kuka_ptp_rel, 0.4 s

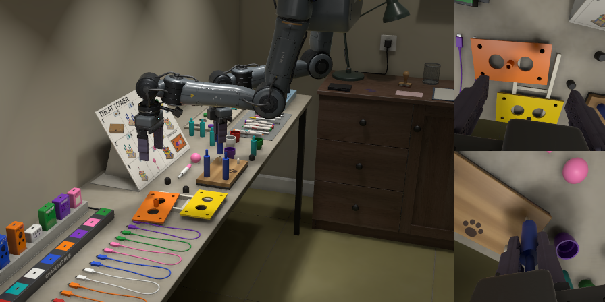R joints 1 0 -37 88 2 -89 -10, 359 -13 115, 0 0 -100, 71 -71 0, 21. L joints 6 2 11 93 6 -99 -17, 460 342 187, 0 0 -100, 0 -100 0, 94. Torso joints 638. Base. Camera -352 2002 926, 30 -88 -37, -95 -32 0

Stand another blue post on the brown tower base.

R: PTP_REL {A1 0.00, A2 -0.02, A3 -0.33, A4 -0.04, A5 0.11, A6 0.03, A7 0.22}
R: GRIP(17.1)
